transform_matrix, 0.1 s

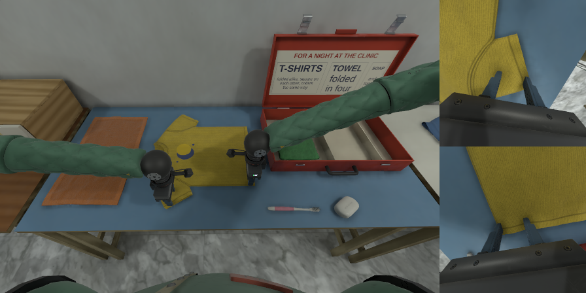R 537 -121 14, 0 0 -100, 100 0 0, 45. L 454 185 14, 0 0 -100, -100 0 0, 46. Base. Head 0 50. Camera 139 1 687, 64 0 -77, 0 -100 0
right matrix: 0.002 1.000 0.002 0.537 1.000 -0.002 -0.004 -0.121 -0.004 0.002 -1.000 0.014; gripper: 0.045
left matrix: 0.004 -1.000 -0.003 0.454 -1.000 -0.004 -0.003 0.185 0.003 0.003 -1.000 0.014; gripper: 0.046
base: 0.000 0.000 0.000
head: -0.001 0.871

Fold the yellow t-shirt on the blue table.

right matrix: 0.002 1.000 0.001 0.537 1.000 -0.002 -0.004 -0.122 -0.004 0.001 -1.000 0.015
left matrix: 0.005 -1.000 -0.003 0.453 -1.000 -0.004 -0.004 0.184 0.004 0.003 -1.000 0.015; gripper: 0.043
